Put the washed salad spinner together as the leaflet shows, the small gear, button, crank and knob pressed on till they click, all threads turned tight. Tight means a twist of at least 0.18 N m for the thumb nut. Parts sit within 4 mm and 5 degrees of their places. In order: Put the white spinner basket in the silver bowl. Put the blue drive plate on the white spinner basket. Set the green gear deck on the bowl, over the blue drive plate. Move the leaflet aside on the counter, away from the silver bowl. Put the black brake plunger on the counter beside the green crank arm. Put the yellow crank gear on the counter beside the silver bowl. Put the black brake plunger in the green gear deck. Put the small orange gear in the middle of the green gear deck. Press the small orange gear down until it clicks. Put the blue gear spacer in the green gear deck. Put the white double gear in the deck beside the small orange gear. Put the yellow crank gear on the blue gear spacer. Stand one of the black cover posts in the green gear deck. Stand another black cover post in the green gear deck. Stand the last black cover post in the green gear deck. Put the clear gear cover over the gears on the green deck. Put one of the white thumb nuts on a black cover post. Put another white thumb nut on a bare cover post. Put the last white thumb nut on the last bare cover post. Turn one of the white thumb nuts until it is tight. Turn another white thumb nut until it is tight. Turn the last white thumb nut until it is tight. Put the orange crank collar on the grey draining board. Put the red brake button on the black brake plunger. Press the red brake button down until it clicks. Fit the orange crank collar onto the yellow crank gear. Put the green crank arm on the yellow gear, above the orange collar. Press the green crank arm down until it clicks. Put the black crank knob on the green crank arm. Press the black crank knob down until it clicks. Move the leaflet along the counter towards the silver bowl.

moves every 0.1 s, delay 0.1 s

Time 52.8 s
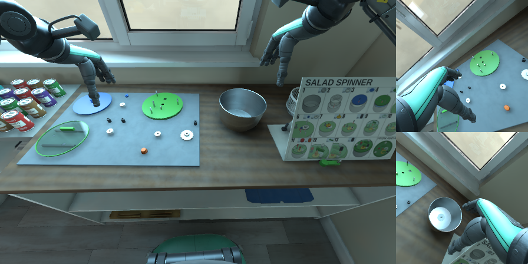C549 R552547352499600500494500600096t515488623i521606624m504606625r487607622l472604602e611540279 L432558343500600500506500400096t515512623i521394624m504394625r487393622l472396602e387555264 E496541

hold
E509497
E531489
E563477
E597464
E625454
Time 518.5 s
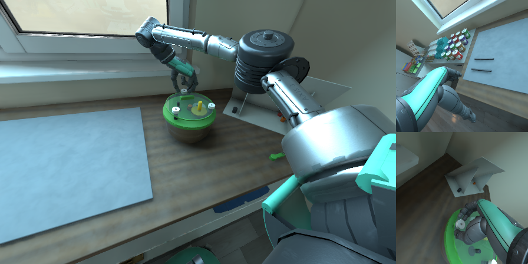C544 R492571387503600503597496525031t515524624i524569625m506570625r490540561l478540555e534520328 L368557233499600500590501457096t515512623i521394624m504394625r487393622l472396602e402572166 E465535

R500498500500464500500r500500502l501499504
R500498499499453501500r500500502e550491501
R500500498499447501500r500500502
R500500498500444500500r500500502e558497494
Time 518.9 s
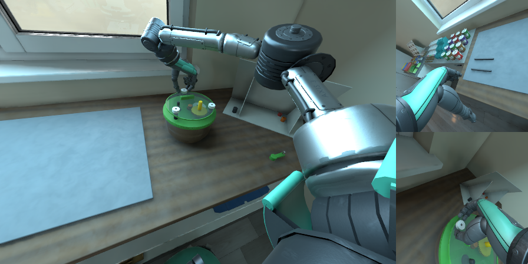C544 R492571387502600503576496564031t515523624i524570625m507570626r490540563l479539559e547517329 L368557233500600500590501457096t515512623i521394624m504394625r487393622l472396602e402571166 E465535

R500501499500443500500r500500502
R500500499499443501500
R500500499499444501500e548511487
R501500499500445501500
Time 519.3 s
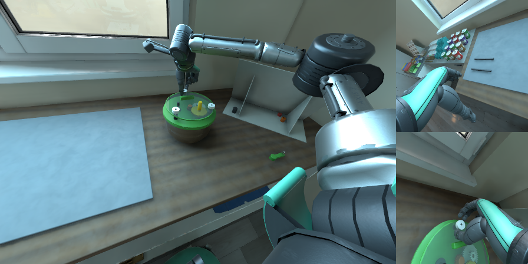C544 R491571387500600503506497600031t515523624i524570625m507570626r490540566l479539560e570518326 L368557233500600500590501457096t515512623i521394624m504394625r487393622l472396602e402572166 E465535

R501499499500447501500
R501498500500450502500
R501499501499453502500
R502500502499455501500e497505502
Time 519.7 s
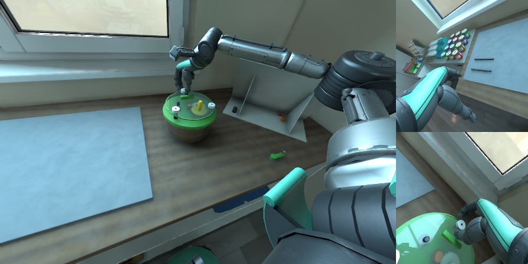C544 R492571386498600502436497577031t515523624i524570625m507570626r490540566l479539560e582523322 L368556233499600500590501457096t515512623i521394624m504394625r487393622l472396602e401571166 E465535

R501499501500455501500
R501499501500454501500t500503500i500497500m500496500e479512511
R501500501499449501500t500509500i500491500m500494500
R501500501499447500500t500504500i500496500
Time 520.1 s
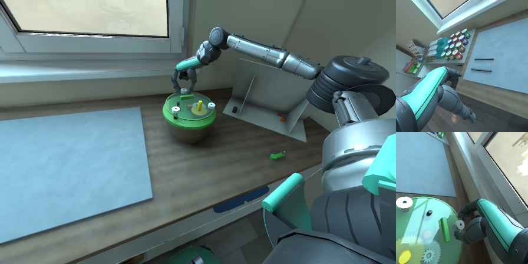C544 R492570386497600500403497523031t515524624i524569625m507569626r490540566l479539560e577526324 L368557233499600500590501457096t515512623i521394624m504394625r487393622l472396602e401571166 E465535

R499499501499451501500t500504500i500496500m500494500
R499501499499462500500i500499500m500498499
R500501498499479500500t501510498i499495499m499496498r500500498l500501498
Rt501518495i499493498m499494497r500500497l501500497
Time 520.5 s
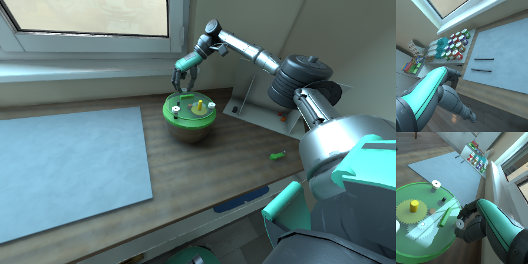C544 R493571386497600498410496458021t515528625i524563625m507563626r490540566l479539560e557529330 L368556233499600500590501457096t515512623i521394624m504394625r487393622l472396602e402571166 E465535

Rt501520493i499492497m499492496
Rt501519493i499490497m500490496r500500497l501500497
R500500500500504499500t500518494r500500497
R500500500500518499500l500500497e527496496
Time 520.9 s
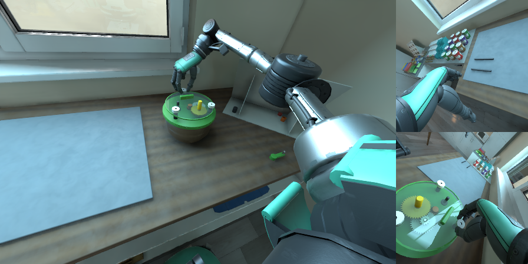C544 R493571386497600497412496452017t516531624i524562625m506563625r490540563l479539557e554529330 L368556233499600500590501457096t515512623i521394624m504394625r487393622l472396602e401571166 E465535

R500500500500534500500r500500497l500500498
R501500500500547500500
R500501500500553500500r500501497l500501498
R499501499501551501500e540493485
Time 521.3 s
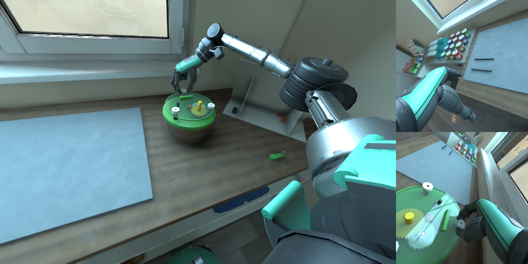C544 R492571387498600498400497492017t514531624i524561625m506564625r491540559l479539554e569528328 L368557233500600500590501457096t515512623i521394624m504394625r487393622l472396602e402572166 E465535

R499501499501548501500
R499501500501546501500t503519494i498493498r499501499l500501499
R499501501500546500500
R499501501500546500500e496490501
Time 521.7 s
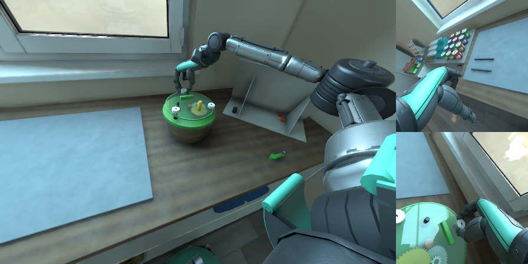C544 R492571386496600501418497558016t513531624i524560625m506564625r490541557l479540552e582525322 L368557233500600500590501457096t515512623i521394624m504394625r487393622l472396602e402572166 E465535

R499501501500549500500t504519494r500501499l500501499
R499501501501553499500
R500501502501556499500e465490513
R500501502500557499500
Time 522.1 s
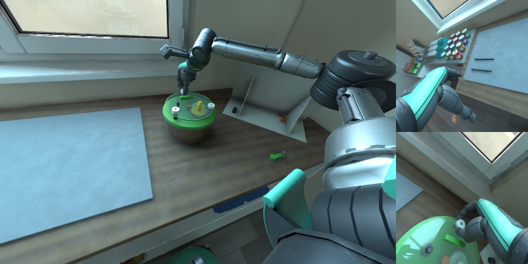C544 R491571387497600503474497597017t514531624i523561625m506564625r490542556l478542551e577522324 L368557233499600500590501457096t515512623i521394624m504394625r487393622l472396602e402572166 E465535

R501501502500557499500e447489513
R501500502500557498500
R501500502500557498500
R500500501500556499500t502513496i499494498m500493497r500501500
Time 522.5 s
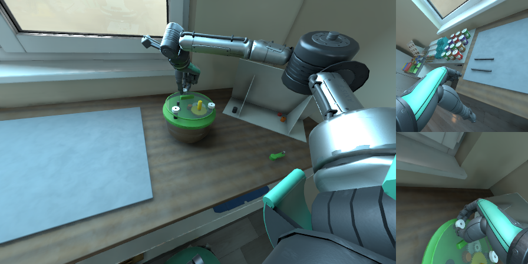C544 R492571387499600504551497586017t514531624i523561625m506563625r490542556l478542551e558518329 L368557233499600500590501457096t515512623i521394624m504394625r487393622l472396602e402571166 E465535

R500500500500550499500t501504499i500499499m500498499r500501500e445505499
R500500499499540499500t501500500i500501500m500501500r500499500
R500500499499524499500t501499500i500502500m500501500r500499500
Rt501498500i500502500m500502500
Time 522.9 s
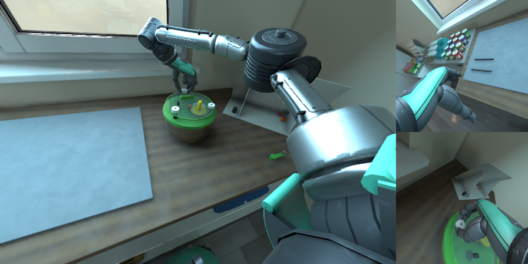C544 R492571388502600503594497533019t513530624i523562625m506565625r490543556l478542551e537520329 L368557233499600500590501457096t515512623i521394624m504394625r487393622l472396602e402571166 E465535

Rt501497500i500502500m500502500
Rt500495500i500506500m500505500r500500502l500499501
Rt501496500i500506500m500503500r500500504l500499504
Rr500499503l500499503
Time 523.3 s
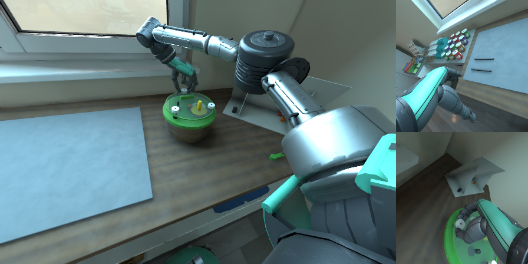C544 R492572387503600502597496525025t514527624i524565625m506568625r490542556l478541551e534521329 L368557233499600500590501457096t515512623i521394624m504394625r487393622l472396602e401571166 E465535

R500499500500490500500r500499506l501499505e510494501
R500498500500475500500l500500503
R500497499500460500500r500499504l500500503
R500498499499450501500l500500502e553491500
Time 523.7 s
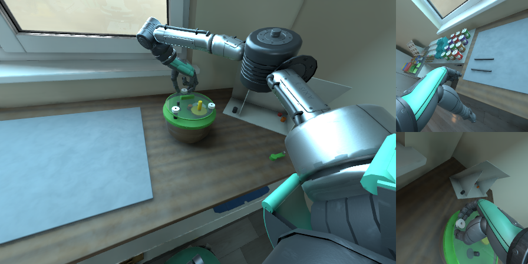C544 R492571388503600503592496540031t515524624i524570625m506570625r490540563l478540556e539519329 L368557233500600500590501457096t515512623i521394624m504394625r487393622l472396602e402571166 E465535

R500499499499445501500r500500502
R500500498500443500500l501499502e558499493
R500500498500443501500
R500500498499443501500
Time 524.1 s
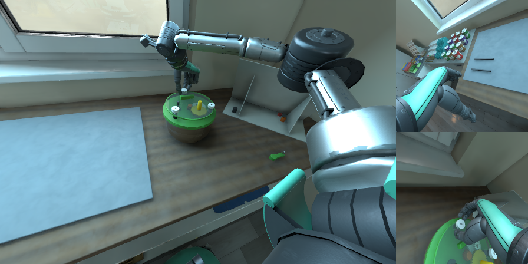C544 R492571387501600504539496592031t515524624i524570625m506570625r490540565l478540558e561517328 L368557233500600500590501457096t515512623i521394624m504394625r487393622l472396602e402571166 E465535

R501500499499444501500e544511487
R501500500500446501500
R501499500500449502500
R501499500500452501500
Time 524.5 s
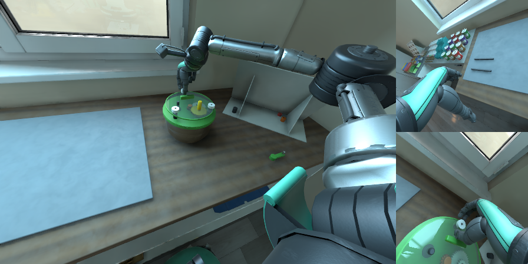C544 R491571386498600502461497592031t515524624i524570625m506570625r490540566l479539559e579521323 L368557233500600500590501457096t515512623i521394624m504394625r487393622l472396602e401572166 E465535

R502499501500454501500
R501500501499455501500
R501499501499455501500
R501499501499452501500t500504500i500496500m500495500
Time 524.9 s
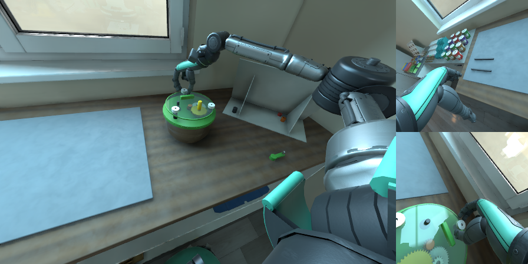C544 R492571386497600501413497548031t515524624i524570625m506570625r490540566l479539559e581525322 L368557233499600500590501457096t515512623i521394624m504394625r487393622l472396602e401571166 E465535

R501499501499448501500t500509500i500491500
R500500501499447501500t500504500i500494500m500495500
R500501501499452501500t500500501i500496500m500495500
R499501500499465500500t500502499i500501500m500498499
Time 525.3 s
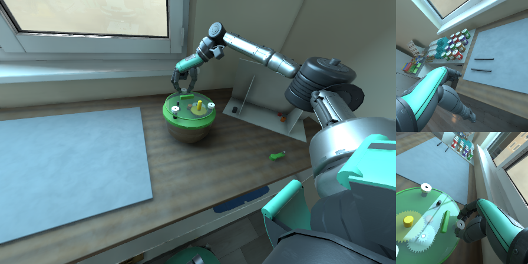C544 R493571386497600499402497479021t515529624i524563625m506565625r490540566l479539559e566528328 L368557233499600500590501457096t515512623i521394624m504394625r487393622l472396602e401571166 E465535

R499501499499482499500t500510497i499497499m500496498r500500499l500500499
R500500499t501519494i499493498m499494497r500500497l500500497
Rt500520494i499492498m499492497l501500497
Ri499492498r500500497
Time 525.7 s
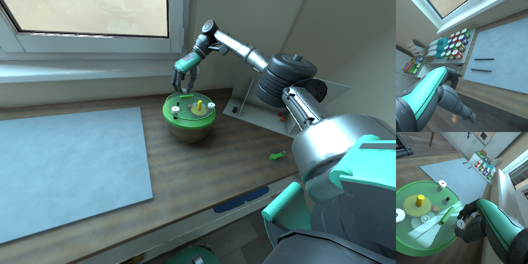C544 R492571386497600497414496449018t517530624i523562625m506563625r490540565l479539558e552529331 L368557233499600500590501457096t515512623i521394624m504394625r487393622l472396602e402571166 E465535

Ri499491497m500491496r500500497l501501498
Rl500500498
R500499499r500500497l500500498
Rm500491497r500500497l500500498
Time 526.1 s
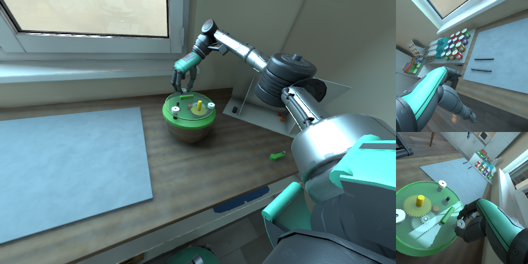C544 R492571386498600497414497450017t516531624i524562625m506563625r491540561l479540555e551529331 L368557233499600500590501457096t515512623i521394624m504394625r487393622l472396602e402571166 E465535

hold
Rt500518494r499501498l500501498
R500499499
R500499499500501500500
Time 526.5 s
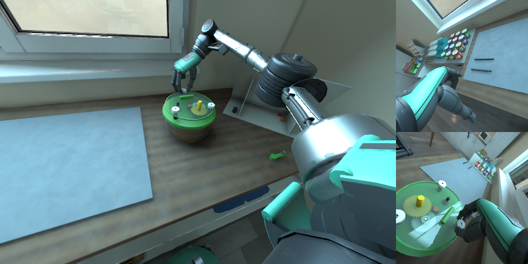C544 R492571386498600497414497450017t516531624i524562625m506563625r491540558l479540553e552529330 L368557233499600500590501457096t515512623i521394624m504394625r487393622l472396602e402571166 E465535

R500499499500514500500r500501499l500501499
R500500499500530500500e547498494
R501500500501544500500
R500500500501552500500r500501499
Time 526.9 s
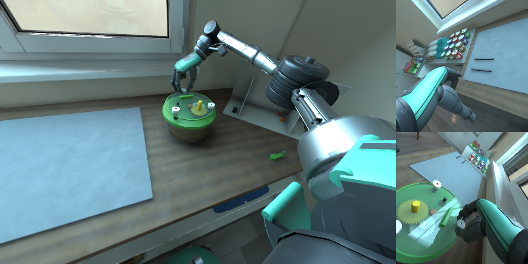C544 R492571386498600497405497468017t515531624i524561625m506564625r490541557l478541552e561529329 L368557233500600500590501457096t515512623i521394624m504394625r487393622l472396602e402571166 E465535

R499500499501552501500
R499500499500549502500e532492486
R499500500500547501500
R499500500501546500500
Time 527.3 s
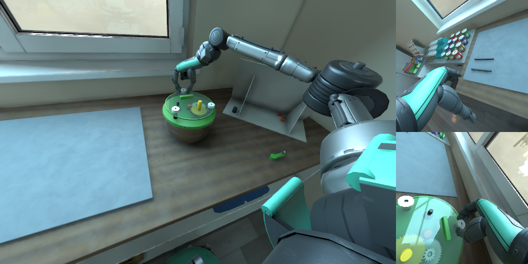C544 R492571386497600500407497537016t514531624i524561624m506564625r490542556l478541551e580527323 L368557233500600500590501457096t515512623i521394624m504394625r487393622l472396602e401571166 E465535

R499501500501546500500
R499501501501549500500t504517495m499489496r500501499
R499500501500553499500e478487509
R499500501500556499500
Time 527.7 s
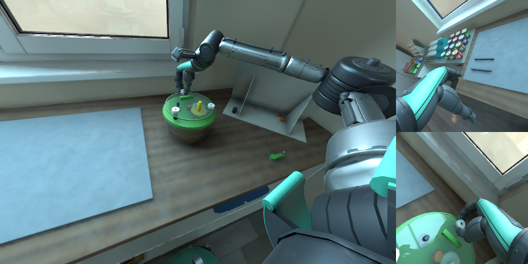C544 R492571386496600502450496586016t513531624i524561624m506564625r490542556l478541551e581524322 L368557233499600500590501457096t515512623i521394624m504394625r487393622l472396602e402572166 E465535

R500500502501557499500
R500500502501557499500e448489514
R500500502500558498500
R501500502500558498500
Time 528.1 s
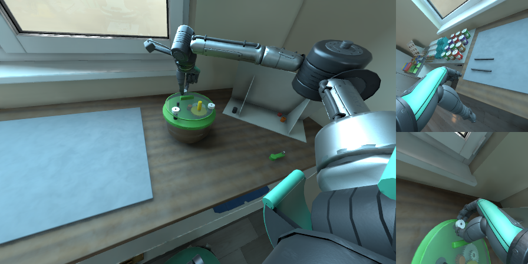C544 R491571387498600504526497596016t515531624i524561624m506563625r490543556l478541551e566519327 L368557233499600500590501457096t515512623i521394624m504394625r487393622l472396602e402572166 E465535

R501500501500557498500t503516495i499494498m500492497
R501499500500552499500t501507498i499498499m500497499e444506501
R500500500500545499500t500499500i500501500m500501500e448501496
R500499499500529499500i500501500
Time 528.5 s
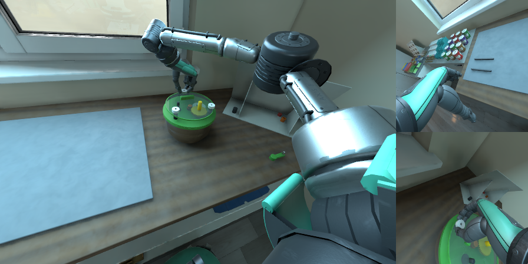C544 R492571387501600503587497549017t515530624i524561625m506564625r490543556l478541551e543520329 L368557233499600500590501457096t515512623i521394624m504394625r487393622l472396602e402572166 E465535

Rt500498500i500502500m500502500
Rt500498500i500502500m500502500
R501499500500500500500t500495500i500505500m500504500r500500501
Ri500505500r500499502l500499504
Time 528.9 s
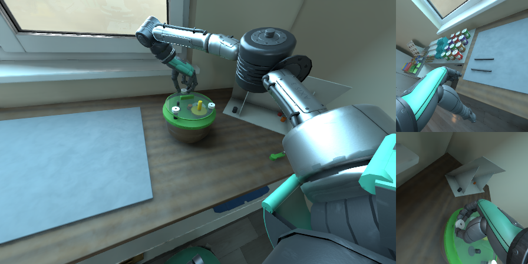C544 R492571387503600502597497525022t515528624i524563625m506566625r490543556l478541551e534520328 L368557233499600500590501457096t515512623i521394624m504394625r487393622l472396602e402571166 E465535

R500500500i500505501r500498506l500499503
R500500500500496500500r500499504l500498506
R500499500500483500500r500497504
R500498501500467500500t501500500r500498504l501499504e534489502
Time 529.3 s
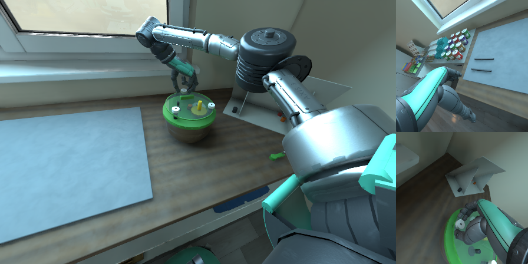C544 R492571387503600502596497527030t514524624i524569625m506569626r490541560l478540555e535520328 L368557233499600500590501457096t515512623i521394624m504394625r487393622l472396602e402571166 E465535

R501498500500454500500
R501499499500447500500l501500502
R500500498500444501500r500501501e558496495
R500500498499443501500r500501501
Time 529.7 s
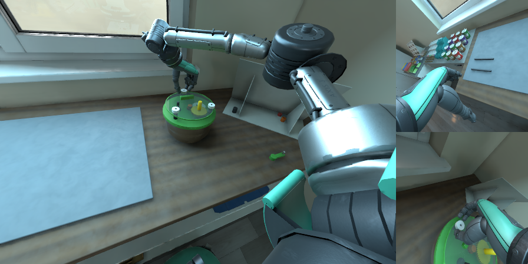C544 R492571388502600504565496576031t515524624i524569626m506569626r490539564l479539559e552516329 L368557233500600500590501457096t515512623i521394624m504394625r487393622l472396602e402572166 E465535

R500500498499443501500r500501501
R500500499500444501500r500500501
R501500499500445501500e539510488
R501500500500447501500
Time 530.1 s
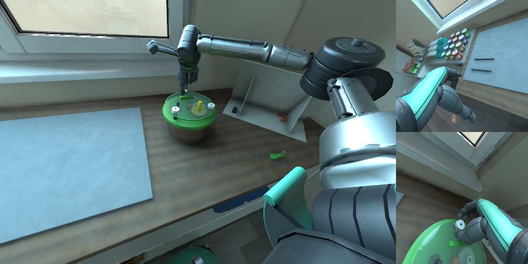C544 R491571387499600503490497599031t515524624i524569626m506569626r490540565l479539560e574519325 L368557233500600500590501457096t515512623i521394624m504394625r487393622l472396602e402572166 E465535

R501499500500450501500
R502499501500453501500
R501499501499455502500
R501499501499455501500
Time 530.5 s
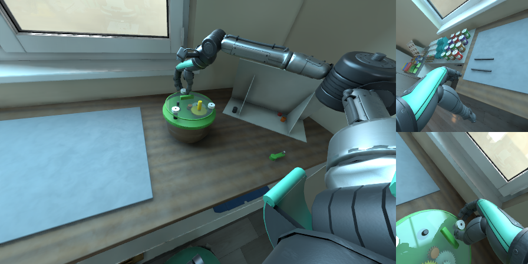C544 R492571386498600502426497568031t515524624i524569626m506569626r491540566l479539560e582523322 L368557233499600500590501457096t515512623i521394624m504394625r487393622l472396602e402571166 E465535

R501499501499454501500t500501500i500497500m500497500
R501499501499450501500t500507500i500494500m500495500
R501500501499446501500m500495500
R500500500499449501500t500504501i500494500m500494500
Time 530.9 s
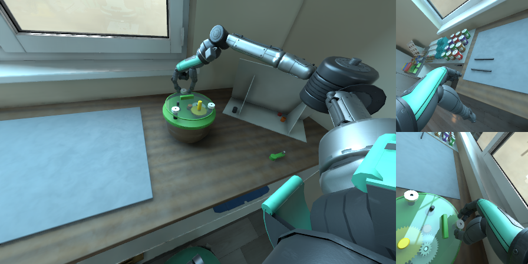C544 R492570386497600499400497508027t515525624i524567626m506567626r491540566l479539560e574526326 L368557233499600500590501457096t515512623i521394624m504394625r487393622l472396602e401571166 E465535

R500501500499457500500t500503501m500499500
R500501499499474500500t500505499i499497499m500497499
R500501499499489499500t500513495i499494497m500495497r500501498l500500498
Rt501520493i499491497m500491496r500500497
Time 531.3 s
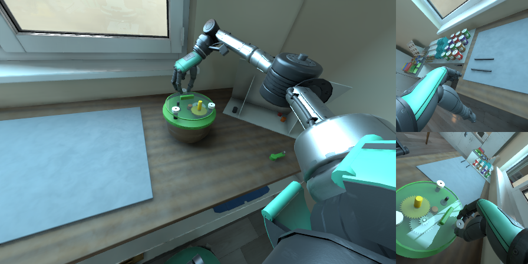C544 R493571386497600497413496451020t516529625i524563626m506564626r491540566l479539560e553528330 L368557233499600500590501457096t515512623i521394624m504394625r487393622l472396602e402571166 E465535

Rt500516495i499493498m500493497l501500497
Rt500516495i499492498m500492497r500500497
Rr500500497l501501497
R500500500500507500500
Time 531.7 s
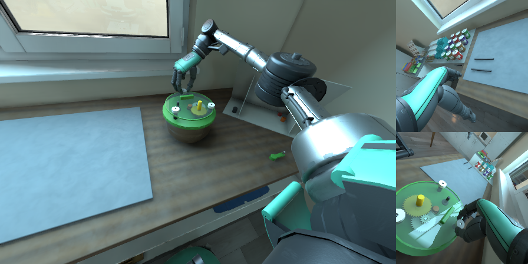C544 R493571386498600497414496449017t516531624i524562625m506563625r491540562l479539557e551528331 L368557233499600500590501457096t515512623i521394624m504394625r487393622l472396602e402571166 E465535

R500500500500522500500t500517495r499500497l500500498
R500501500501538500500r499500497l500500498e557498491
R500501499501549500500t501518494m500491497l500500498
R500501499500553501500t502519494i498492498r500501498l500501498
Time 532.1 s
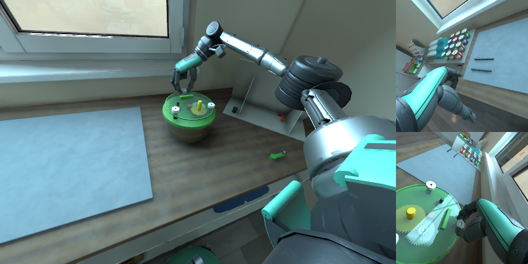C544 R492571387498600498401497484017t515531624i524561625m506563625r490540559l479540554e563528329 L368557233500600500590501457096t515512623i521394624m504394625r487393622l472396602e401572166 E465535

R499501500500551501500m499490496l500501498
R499501500501548501500e527491487
R499501500501546500500
R499501500500545500500r500501499l500501499
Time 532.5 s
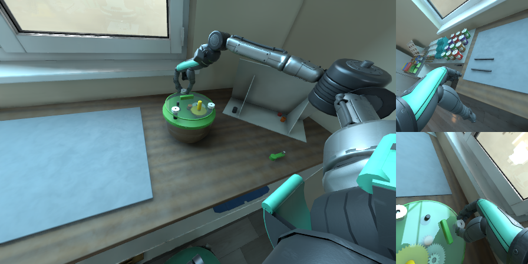C544 R492571386496600501415497552017t514531624i524561625m506563625r490541557l479541552e580526323 L368557233499600500590501457096t515512623i521394624m504394625r487393622l472396602e402572166 E465535

R499501501500547500500
R499501501500550500500e486491506
R499501501500552499500t504519493r499502499
R500501502500555499500e463486513
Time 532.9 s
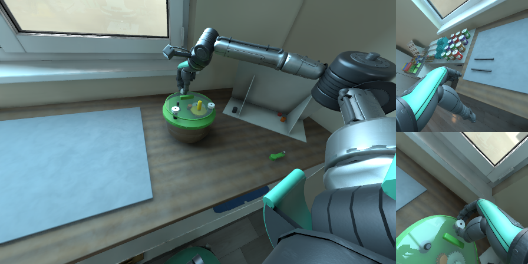C544 R492571387497600502466497594017t514531624i524561625m506563625r490542556l478542551e580522323 L368557233499600500590501457096t515512623i521394624m504394625r487393622l472396602e402571166 E465535

R500501502501557499500
R500500502501558499500
R500500502500558499500e442495510
R500500501499558499500
